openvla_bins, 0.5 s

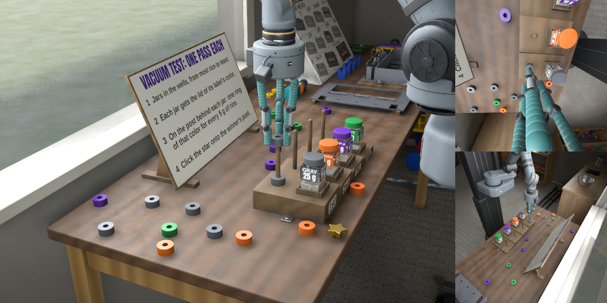R 106 -31 1106, 3 91 41, 94 -16 28, 29. Base. Camera 590, -4 -91 -42

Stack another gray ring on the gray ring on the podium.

129 145 135 128 128 128 47 128 128 128
